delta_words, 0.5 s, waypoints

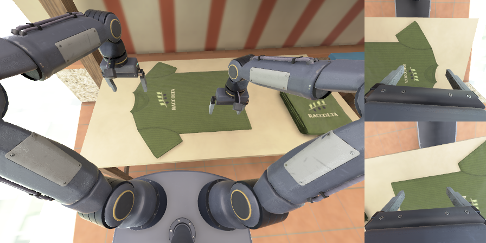R 185 517 365, 0 100 0, -100 0 1, 110. L -205 419 406, 0 100 0, -100 0 1, 110. Base. Camera 731, 0 86 52, 100 0 0

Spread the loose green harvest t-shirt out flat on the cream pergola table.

R right 19 down 6 away 13 ccw 5 close 9 L left 6 down 11 away 5 cw 5 close 9
